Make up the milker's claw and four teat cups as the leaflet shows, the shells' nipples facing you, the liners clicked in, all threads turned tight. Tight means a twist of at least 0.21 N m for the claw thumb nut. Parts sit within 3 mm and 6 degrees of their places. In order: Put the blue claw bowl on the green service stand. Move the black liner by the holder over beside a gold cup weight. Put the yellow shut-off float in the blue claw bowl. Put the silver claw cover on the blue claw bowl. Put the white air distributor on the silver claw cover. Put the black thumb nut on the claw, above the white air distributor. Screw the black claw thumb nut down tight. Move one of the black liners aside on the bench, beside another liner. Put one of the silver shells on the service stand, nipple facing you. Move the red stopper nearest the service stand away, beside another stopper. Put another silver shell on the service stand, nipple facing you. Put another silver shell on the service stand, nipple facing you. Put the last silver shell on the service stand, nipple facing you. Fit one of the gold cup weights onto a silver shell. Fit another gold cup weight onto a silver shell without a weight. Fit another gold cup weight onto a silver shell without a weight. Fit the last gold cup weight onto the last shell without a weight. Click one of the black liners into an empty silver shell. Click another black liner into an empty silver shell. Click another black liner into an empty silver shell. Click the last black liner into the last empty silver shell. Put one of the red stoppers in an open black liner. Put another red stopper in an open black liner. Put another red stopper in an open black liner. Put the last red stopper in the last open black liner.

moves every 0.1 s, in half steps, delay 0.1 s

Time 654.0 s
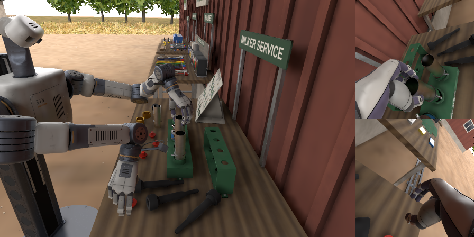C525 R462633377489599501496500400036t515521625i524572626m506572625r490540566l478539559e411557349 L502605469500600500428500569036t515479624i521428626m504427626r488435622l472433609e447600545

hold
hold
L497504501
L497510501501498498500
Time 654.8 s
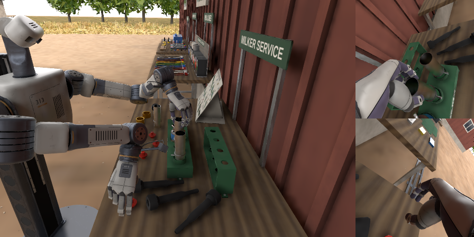C525 R462633377489599501496500400036t515521625i524572626m506572625r490540566l478539559e411557349 L502608469501600500427501568036t515479624i521428626m504427626r488435622l472433609e446602546

L500520500
L500516500m501512496
L499508502
hold
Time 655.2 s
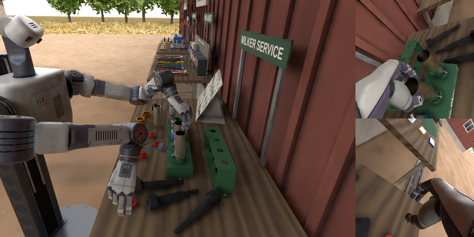C525 R462633377489599501496500400036t515521625i524572626m506572625r490540566l478539559e411557349 L502612469501600500427501568036t515479624i521428626m504427626r488435622l472433609e445604546

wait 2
L500500500t501486497i499509498m500506498
Lt500499500i500501500m500501500
Lt500502500i500498500m500498500r500498500l500498500
Lt500504500i500496500m500496500r500495500l500495500
Lt500508500i500491500m500491500r500487500l500484500
Lr500486500l500486500
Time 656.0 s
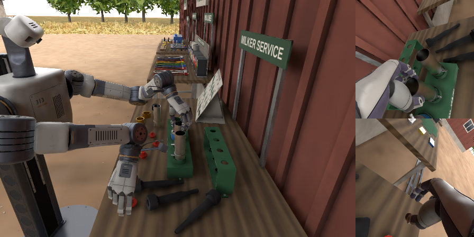C525 R462633377489599501496500400036t515521625i524572626m506572625r490540566l478539559e411557349 L502613470501600500427501568042t515482624i521425626m504425626r488433622l472431609e445604547

Lt500504500i500496500m500496500
hold
hold
Lm500501499
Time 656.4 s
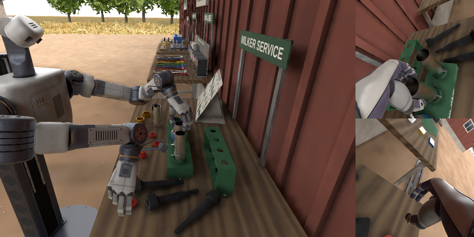C525 R462633377489599501496500400036t515521625i524572626m506572625r490540566l478539559e411557349 L502613470501600500427501568054t515488624i521419626m504419625r488419622l472417609e445604547

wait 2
L500486500
L500470500t500501500i500498499m500498500r500497500l500498500
L500440500
L497424505i500498500e516460494
L486438535e500466524
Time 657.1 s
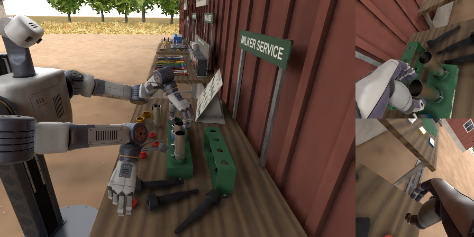C525 R462633377489599500496500400036t515521625i524572626m506572625r490540566l478539559e411557349 L502607470501600500427501568056t515488624i521418625m504418625r488417622l472415609e446601545

L473468573500498500500
L463494602
L461510612499498502500
L459518611499498502500
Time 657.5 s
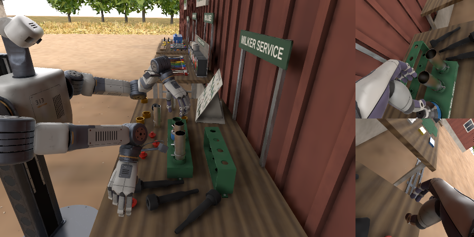C525 R462633377489599501496500400036t515521625i524572626m506572625r490540566l478539559e411557349 L497598482502600500426501568057t515489624i521417626m504417625r488416622l472415609e442597555

L460518609
L459518611502498501500
L459518611
L459518611499498502500
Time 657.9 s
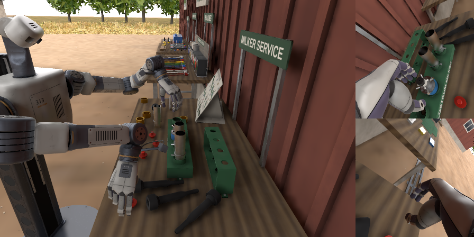C525 R462633377489599501496500400036t515521625i524572626m506572625r490540566l478539559e411557349 L489602505501600500425501567057t515489624i521417626m504417625r488416622l472415609e426597575

L459518611499496502500
L461516603
L464514591e378336549
L467512590
